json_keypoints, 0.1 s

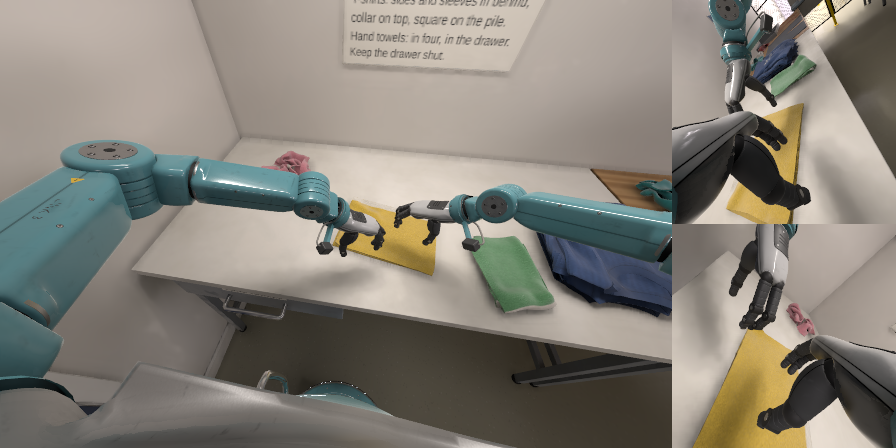R 536 -124 915, 7 10 -99, 49 86 12, 70, tips 15 4 124, 21 89 125, 4 89 125. L 455 9 920, 0 0 -100, -45 89 0, 70, tips 15 -4 124, 21 -89 125, 4 -89 125. Base. Head 10 50. Camera 131 14 1396, 63 11 -77, 18 -98 0
{"right": {"points": [527.5, -136.5, 1034.6, 514.0, -163.2, 909.9, 557.9, -85.2, 921.1], "thumb": [15.0, 4.2, 124.4], "index": [21.2, 89.4, 125.0], "middle": [4.0, 89.4, 125.3]}, "left": {"points": [454.9, 9.1, 1039.8, 434.3, 48.7, 919.7, 474.8, -31.5, 919.9], "thumb": [14.9, -4.3, 124.1], "index": [20.9, -89.3, 125.2], "middle": [4.1, -89.1, 125.4]}, "base": [0.0, 0.0, 0.000], "head": [0.176, 0.873]}

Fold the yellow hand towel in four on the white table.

{"right": {"points": [535.9, -123.7, 1031.9, 523.2, -154.0, 908.0, 560.2, -72.4, 916.9], "thumb": [15.0, 4.3, 124.4], "index": [21.2, 89.6, 125.0], "middle": [4.0, 89.6, 125.3]}, "left": {"points": [451.0, -8.9, 1034.8, 436.9, 33.4, 914.7, 464.4, -52.1, 914.9], "thumb": [15.0, -5.2, 124.1], "index": [20.9, -89.5, 125.2], "middle": [4.2, -88.4, 125.3]}}
